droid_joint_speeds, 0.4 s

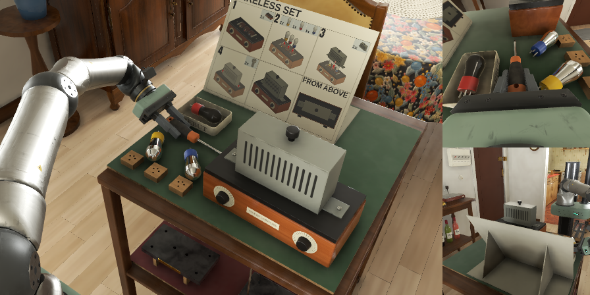R joints -40 85 -32 39 -20 93 -56, 646 159 29, -3 -88 -47, -100 3 0, 32. Torso joints 525. Camera -85 -407 794, 64 38 -67, 54 -84 3

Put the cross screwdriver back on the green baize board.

[0.01, 0.02, 0.00, -0.02, 0.00, 0.00, 0.00, 0.76, 0.000]
